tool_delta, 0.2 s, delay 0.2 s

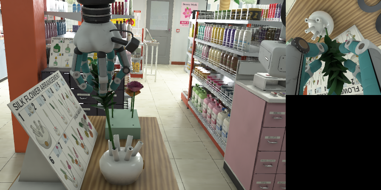R -92 151 604, 1 97 23, -100 1 4, 42, tips 0 -30 146, 28 -9 147, 17 23 146, -17 23 146, -30 -10 147. Base. Camera 467, 1 28 96, 100 -4 0

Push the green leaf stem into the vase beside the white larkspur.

R496496531500500500485t500512495i480502491m490486492r510487492l521503491 B500500500
